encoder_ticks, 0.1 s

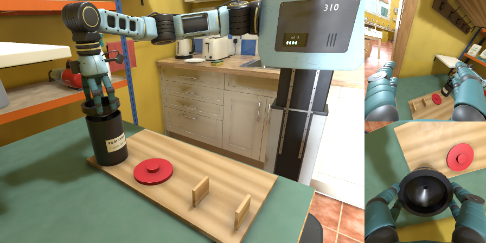R joints 77 61 -63 64 78 -100 -65, 526 -491 204, 0 0 -100, 42 91 0, 92, tips 19 -53 131, 19 55 132, -19 54 132, -19 -54 132. L joints 44 44 -7 135 -116 63 -51, 486 122 507, 75 -65 -7, -59 -72 35, 112, tips 19 66 131, 19 -66 131, -19 -66 131, -19 66 131. Torso joints 774. Base. Camera 921 17 410, -78 -47 -42, -50 87 -5
2920,2742,1326,2771,2932,907,1306,92,19,-53,131,19,55,132,-19,54,132,-19,-54,132,2544,2547,1964,3579,725,2760,1470,112,19,66,131,19,-66,131,-19,-66,131,-19,66,131,774,0,0,2048

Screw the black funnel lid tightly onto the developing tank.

2888,2750,1325,2784,2934,941,1322,77,19,-19,129,20,4,126,-18,4,124,-18,-4,126,2543,2548,1965,3580,725,2760,1470,112,19,66,131,19,-66,131,-19,-66,131,-19,66,131,774,0,0,2048
